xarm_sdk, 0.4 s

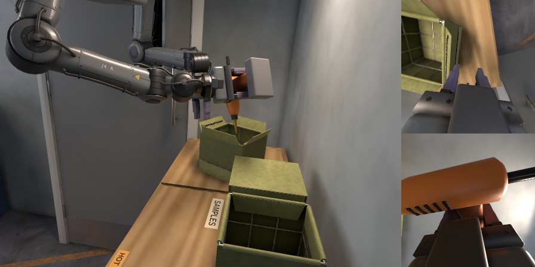R 517 -138 377, 91 40 8, -23 35 91, 55. L 318 108 189, 12 -6 -99, -88 45 -13, 40. Base. Camera 538 -974 506, -19 92 -33, 97 22 5
right.set_servo_cartesian([516.6, -138.0, 377.3, 84.9, 24.6, 111.5])
right.set_gripper_position(495)
left.set_servo_cartesian([318.1, 108.1, 189.1, -172.4, 0.2, -116.8])
left.set_gripper_position(363)
base.move(0.0, 0.0, 0.0)

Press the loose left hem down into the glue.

right.set_servo_cartesian([517.0, -138.1, 378.2, 84.8, 24.7, 111.5])
right.set_gripper_position(483)
left.set_servo_cartesian([347.9, 93.5, 185.3, -176.3, -0.1, -117.2])
